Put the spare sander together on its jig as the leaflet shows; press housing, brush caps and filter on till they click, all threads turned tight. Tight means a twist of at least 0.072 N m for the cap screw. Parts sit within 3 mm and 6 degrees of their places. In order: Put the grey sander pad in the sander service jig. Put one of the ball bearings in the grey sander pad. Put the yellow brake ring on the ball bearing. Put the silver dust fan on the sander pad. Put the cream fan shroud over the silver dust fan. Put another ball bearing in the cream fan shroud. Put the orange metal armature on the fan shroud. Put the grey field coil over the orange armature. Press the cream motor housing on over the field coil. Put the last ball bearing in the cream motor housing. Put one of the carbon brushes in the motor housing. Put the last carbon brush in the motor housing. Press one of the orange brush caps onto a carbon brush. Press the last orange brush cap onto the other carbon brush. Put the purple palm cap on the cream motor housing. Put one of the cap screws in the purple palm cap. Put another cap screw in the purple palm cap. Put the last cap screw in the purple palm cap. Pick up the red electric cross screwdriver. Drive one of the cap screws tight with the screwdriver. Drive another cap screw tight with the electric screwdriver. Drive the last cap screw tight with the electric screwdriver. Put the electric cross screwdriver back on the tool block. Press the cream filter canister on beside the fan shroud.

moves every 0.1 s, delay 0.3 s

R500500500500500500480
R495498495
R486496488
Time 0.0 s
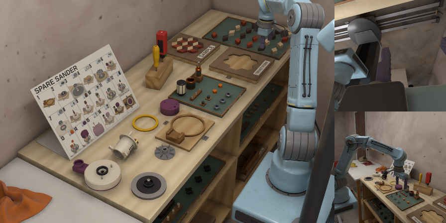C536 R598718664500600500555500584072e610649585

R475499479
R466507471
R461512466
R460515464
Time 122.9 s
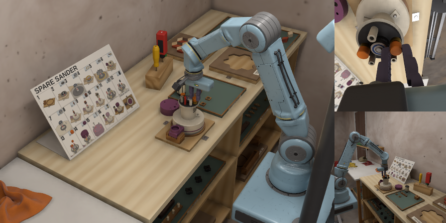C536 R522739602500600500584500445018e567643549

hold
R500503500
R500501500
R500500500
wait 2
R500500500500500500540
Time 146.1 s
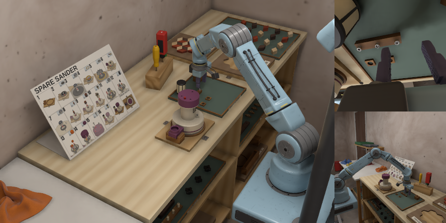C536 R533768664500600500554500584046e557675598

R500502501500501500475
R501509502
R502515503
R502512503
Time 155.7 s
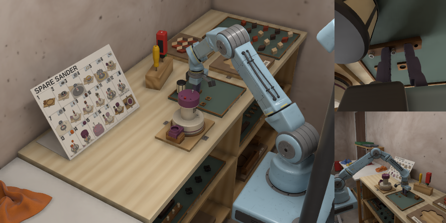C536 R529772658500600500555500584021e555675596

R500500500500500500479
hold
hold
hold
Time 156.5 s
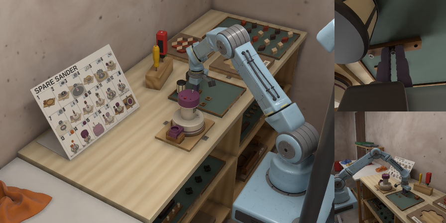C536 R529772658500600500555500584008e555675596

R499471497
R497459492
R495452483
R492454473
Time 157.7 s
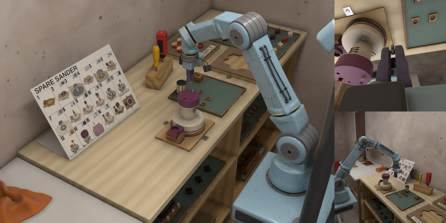C536 R519735627500600500555500583008e562650566

R487493457
R490506471
R494511484
hold
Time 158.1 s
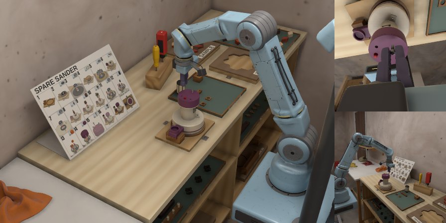C536 R512728606500600500555500583008e566644554

R500501499
hold
hold
hold
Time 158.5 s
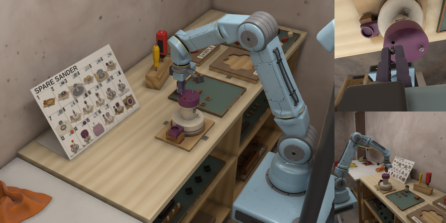C536 R511731602500600500555500583008e565644553

R501501500500500501500
R501503500
R501504500
R500505500
R500504500
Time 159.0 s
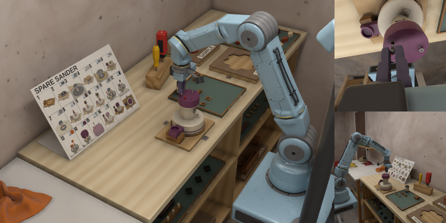C536 R511732602499600500555500584008e566644553

R500504500
R500504500
R500504500
R500504500
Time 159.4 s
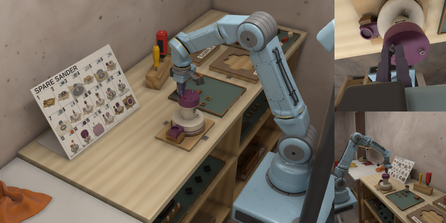C536 R511734602499600500555500584008e565644553

R500504500
R500503500e496501498
R500502500
hold
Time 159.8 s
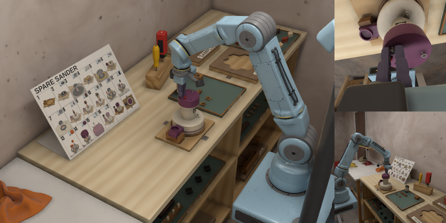C536 R511735602499600500555501583008e564645554

hold
R500501500500500500513
hold
hold
hold
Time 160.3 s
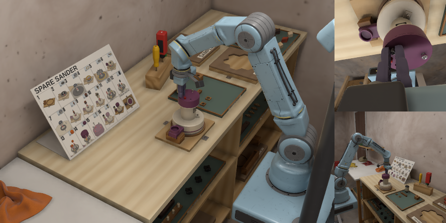C536 R511736602499600500555500583008e563645553

R500500500
R500500499
R500494500
R500484501
R502481510
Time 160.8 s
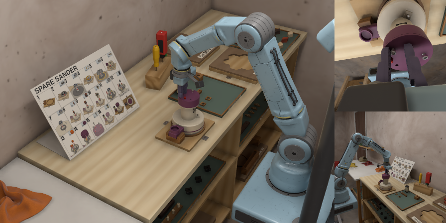C536 R511736602499600500555500583021e563645553

R506487522
R509498534
R511510541
R511519544
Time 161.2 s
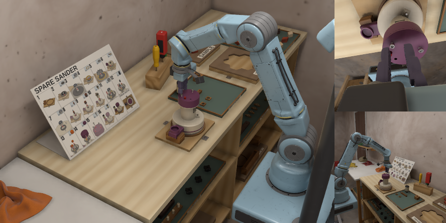C536 R512730605499600500555500583021e565644554

R510523544
R511525543
R511526541
R510529540
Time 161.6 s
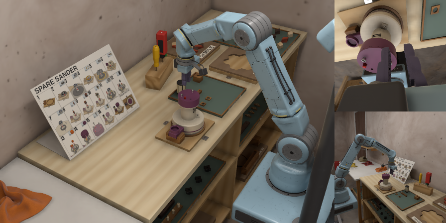C536 R516735622499600500555501584021e561650566

R509532537
R508537532
R507540524
R504539516
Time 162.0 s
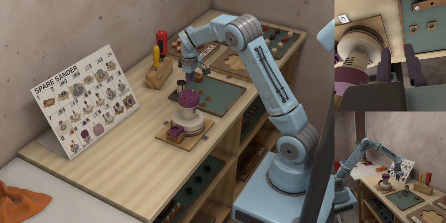C536 R521747640499600500555501584021e557659579

R502532508
R501521503
R500509501
R500501500500500499500
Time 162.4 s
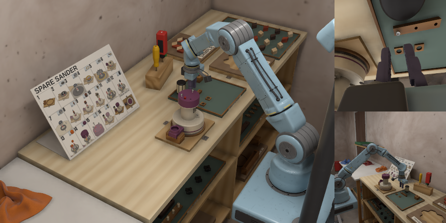C536 R523764649499600500555501584021e554668589

hold
hold
R500505501
R501509502
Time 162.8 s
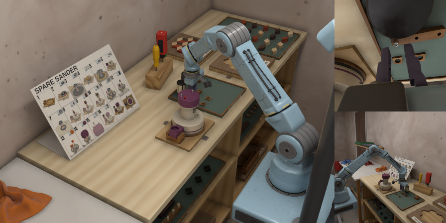C536 R524767650500600500555500584021e553670590

R501511502
R501510501
R501508501
R501503502
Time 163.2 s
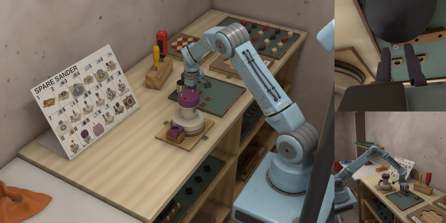C536 R524770650500600500555500584021e553671591

R501500501
hold
R500500500
hold
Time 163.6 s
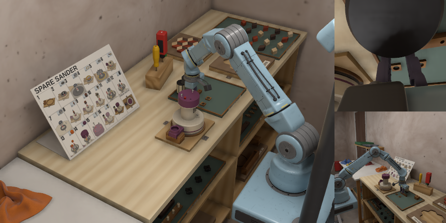C536 R524772651500600500555500584021e552672592

R500500500500500500479
hold
hold
hold
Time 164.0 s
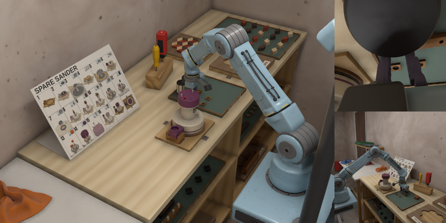C536 R524772651500600500555500584021e552672592

hold
hold
R500498500
R500490500
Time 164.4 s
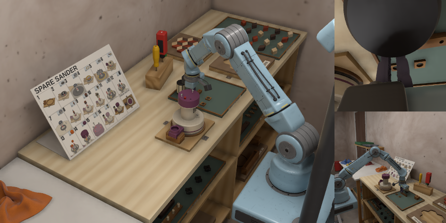C536 R524772651500600500555500584008e552672592

R500479499
R500465495
R499454490
R498451480
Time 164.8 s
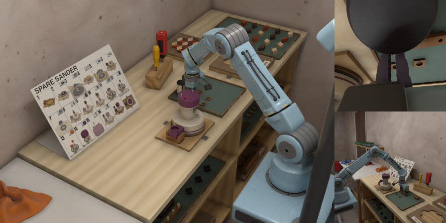C536 R524769651500600500555500584008e553670590

R497454471500500500500e509472467
R497460462
R497467456
R496471453
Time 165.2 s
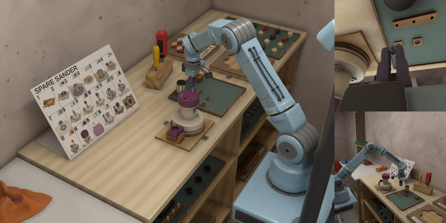C536 R524750645500600500555500584008e558658579

R495474451
R496475449
R496477449
R495483449
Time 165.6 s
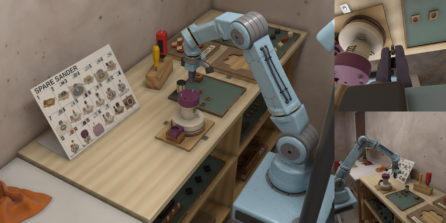C536 R522736626500600500555500583008e565647563

R495492452
R497506466
R498516481
R499513492
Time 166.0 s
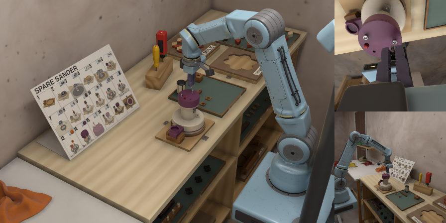C536 R520727603500600500555500583008e573640550

R500504498
hold
hold
hold
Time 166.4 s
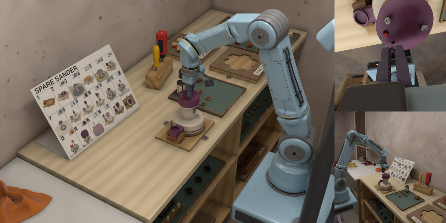C536 R519731596500600500555500583008e573640549

R500501500
R500502501
R500504501
R500505501
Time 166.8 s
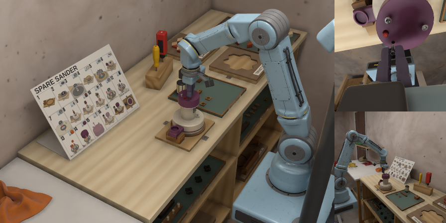C536 R519731596500600500555500584008e573640549

R500506500
R500505500
R500505500
R500505500
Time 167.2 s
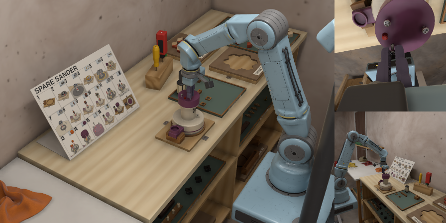C536 R519734596500600500555500584008e572641549

R500505500
R500503500
hold
R500500500
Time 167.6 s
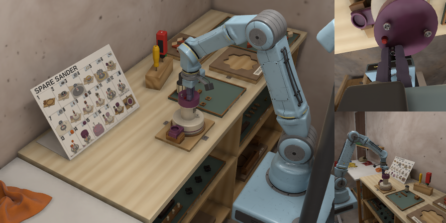C536 R519736596500600500555500584008e571641550

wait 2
R500500500500500500540
R500500500500500500540
R500500500500500500540
R500500500500500500539
hold
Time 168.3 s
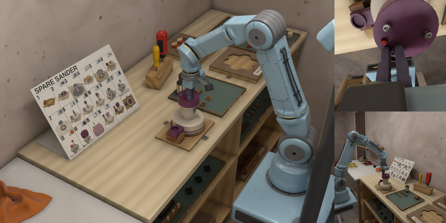C536 R519736596500600500555500584013e570641550

hold
hold
hold
hold
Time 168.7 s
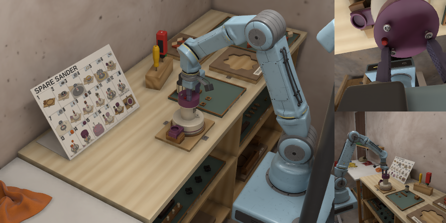C536 R519736596500600500555500584058e570641550

R500500499
R499494500500502500500
R498483501499507499500
R493478506498515498500
R483481514497526497500
R475488520496533497500
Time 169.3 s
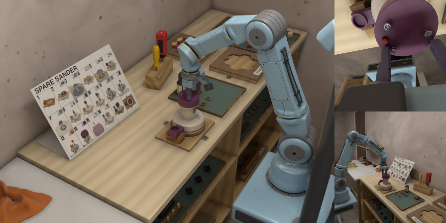C536 R519733596501600499559500581058e571641549

R472493523496535497500
R471497524495535498500
R470501525495535498500
R471502525495535499500
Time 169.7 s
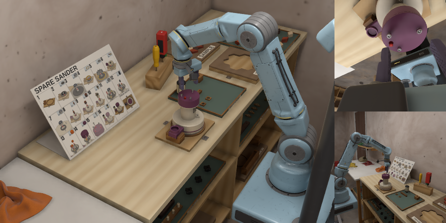C536 R510726604503600494588500547058e562646553

R470502524495535500500
R470503524494535501500
R469503525494536502500
R470502525495536502500
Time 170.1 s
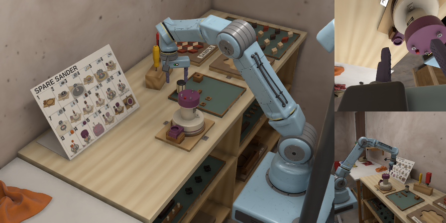C536 R497726615500599485600500496058e548657562

R470502525496535503500
R469503526496535504500
R469503527496535504500
R469502527497536505500
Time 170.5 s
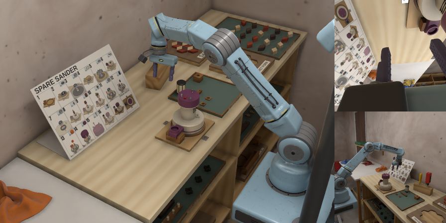C536 R483727626488597481583500444058e539669571

R469502527498535505500
R470502527499535506500
R469504528499535506500
R470505527500535506500
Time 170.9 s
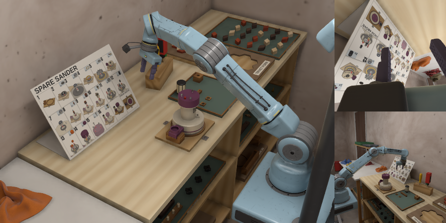C536 R470728637473595487543499410058e533681579

R472507527501533506500
R476509524501530506500
R483512518501525505500
R489512512501517503500
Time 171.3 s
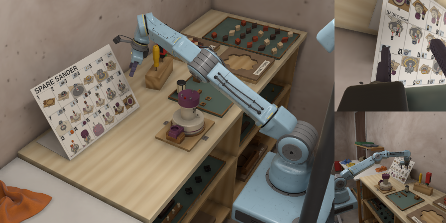C536 R457731649463593503493500400058e530695587

R494506505501508502500
hold
hold
hold
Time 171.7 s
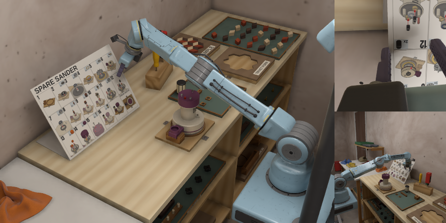C536 R452736654461591513467499406058e528703589

R500499501
R500493500e499494498
R501487500e498486497
R500480500e500482500
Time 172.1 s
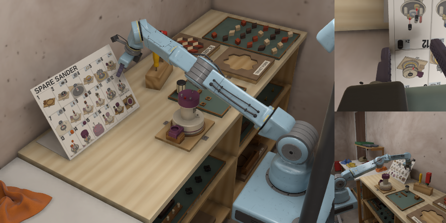C536 R452735654461591514467500406058e528702589

R500475501e502481504
R500474501e502479504
R500476500e501478502
R500478500e500478500
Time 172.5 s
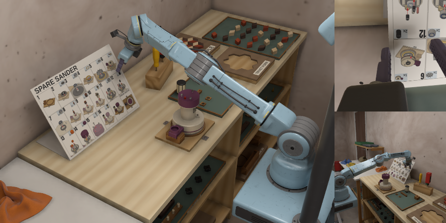C536 R452727654461591514467500406058e528695589

R500478500e500478500
R500477500e500478500
R499478500e500478500
R500480500e499477498
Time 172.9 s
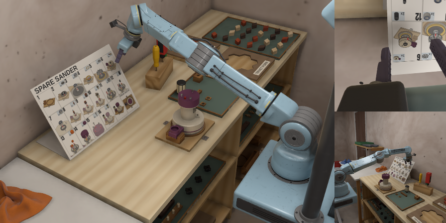C536 R452716654461591514467500406058e528686590

R500485500e497476494
R500492500e498485495
Re500496499
hold
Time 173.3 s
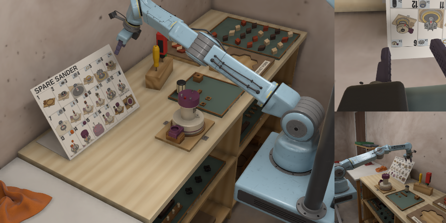C536 R452708654461591514467500406058e528676589

hold
hold
hold
B500496500
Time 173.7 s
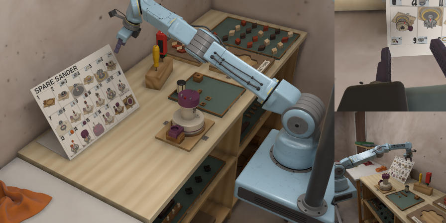C536 R452708654461591514467500406058e528675589

B500487500
B500476500
B500465500
B500455500
B500447499
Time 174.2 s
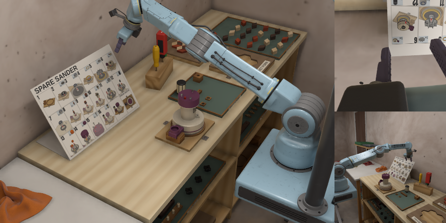C536 R454707657461591514467500406058e530675593

B500441499
B500438500
B500437500
B500437500
